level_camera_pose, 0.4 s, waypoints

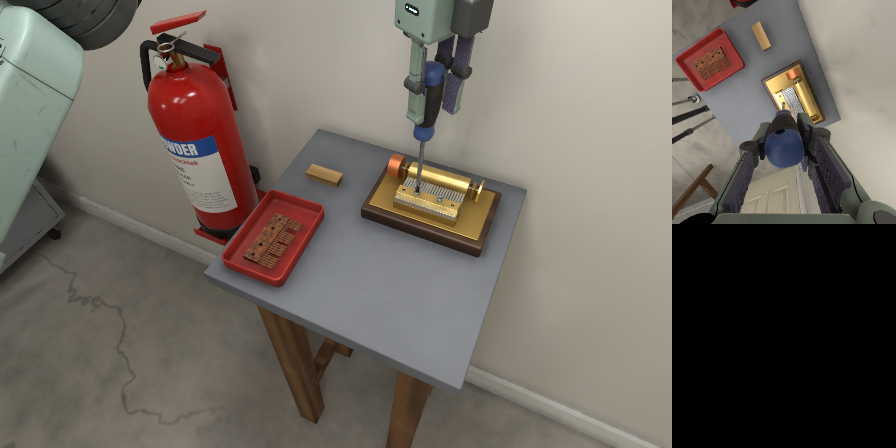R 95 323 440, 0 100 0, 81 0 59, 32. Base. Camera 547, -4 78 62, 100 5 0
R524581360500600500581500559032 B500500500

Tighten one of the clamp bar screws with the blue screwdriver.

R524582360500600500596500471023
